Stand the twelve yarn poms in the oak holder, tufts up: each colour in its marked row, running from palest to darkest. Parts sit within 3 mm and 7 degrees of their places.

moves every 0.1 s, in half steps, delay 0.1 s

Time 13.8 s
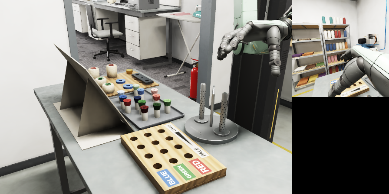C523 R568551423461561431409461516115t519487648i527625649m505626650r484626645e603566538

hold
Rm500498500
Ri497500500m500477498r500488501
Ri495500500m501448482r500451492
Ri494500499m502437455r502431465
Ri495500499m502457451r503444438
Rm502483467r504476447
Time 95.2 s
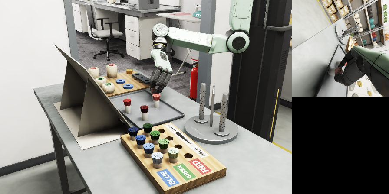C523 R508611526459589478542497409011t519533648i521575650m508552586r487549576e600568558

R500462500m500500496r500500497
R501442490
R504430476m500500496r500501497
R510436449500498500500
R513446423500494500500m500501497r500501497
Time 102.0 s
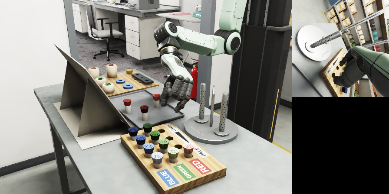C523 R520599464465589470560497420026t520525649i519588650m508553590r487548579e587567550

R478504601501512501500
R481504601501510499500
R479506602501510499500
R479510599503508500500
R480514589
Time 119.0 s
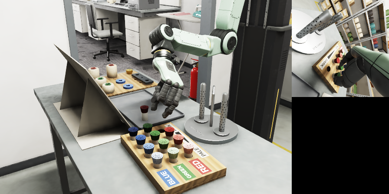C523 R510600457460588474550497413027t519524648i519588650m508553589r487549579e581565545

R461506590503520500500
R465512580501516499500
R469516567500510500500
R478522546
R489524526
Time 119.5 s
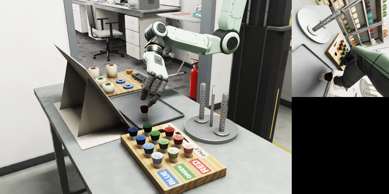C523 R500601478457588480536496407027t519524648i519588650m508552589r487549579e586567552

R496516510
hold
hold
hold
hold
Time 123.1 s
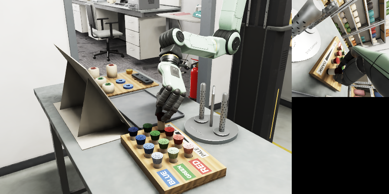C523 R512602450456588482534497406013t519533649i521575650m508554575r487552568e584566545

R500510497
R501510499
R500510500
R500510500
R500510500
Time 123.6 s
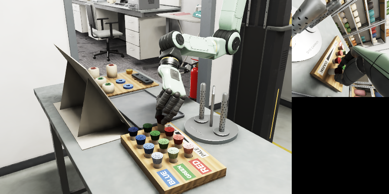C523 R512605449457588482534497406013t519533649i521575650m508554575r487552568e584566545

R500512500
R500512500t502512497
R500510500
R501510501
R501512501
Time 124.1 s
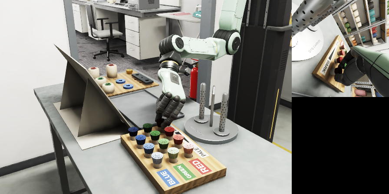C523 R512608449456588482535497406012t520533648i521575650m508554575r487552568e585566545

R500510500
hold
hold
R500502500t501506499i501493498
R500500500t500501500i500499500
Rt500499500i500501500
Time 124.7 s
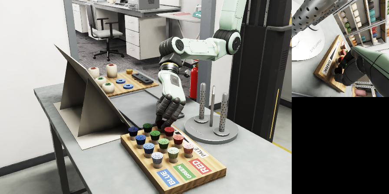C523 R512610449456588481534497406012t520533648i521575650m508554575r487552568e585566545

hold
Rt500499500i500501500
hold
R500496500t500496500i499505500
R500490500t500492499i498512499m500499506r500498505
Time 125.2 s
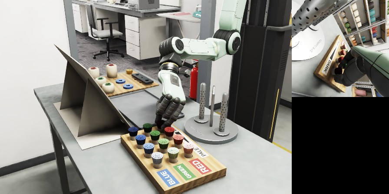C523 R512610450457588482534497406016t520530649i521576651m508554575r487552568e585566545

R499474499t500490500i498514499m500499505r500499506
R500458500t500490500i499515499m500500507r500499506
R509438508t500490501i500512500m500500507r500499506
R517422519t500490500i500509500m500500507r500498505
R529422536t500489500i500508500m500499505r500499504
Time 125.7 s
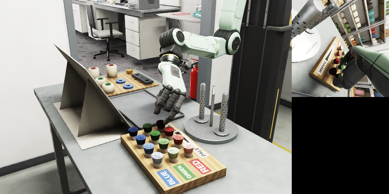C523 R513600450456588481535497406038t519517649i519596650m508553584r487550575e585566545

R541430550501502499500t500494499i500505500
R545444557t500498500
R543460556t500501500m500500501
R535476542
R522486526
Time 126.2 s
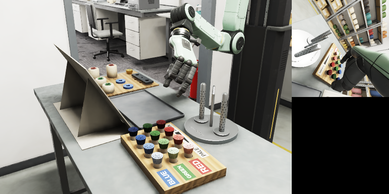C523 R523583463456588482534497406050t519508649i519603650m508552589r487549579e592567552

R510494513
hold
hold
hold
hold
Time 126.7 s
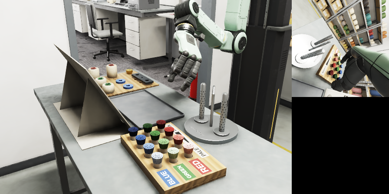C523 R526581467457588482534498406050t519509649i519603650m508552590r487549579e594568554

hold
hold
hold
hold
hold
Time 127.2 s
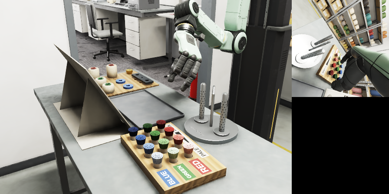C523 R526581467457588482534498406050t519509649i519603650m508552590r487549579e594568554

hold
hold
hold
hold
hold
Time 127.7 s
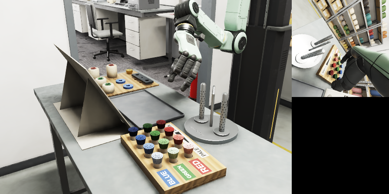C523 R526581467457588482534498406050t519509649i519603650m508552590r487549579e594568554

done
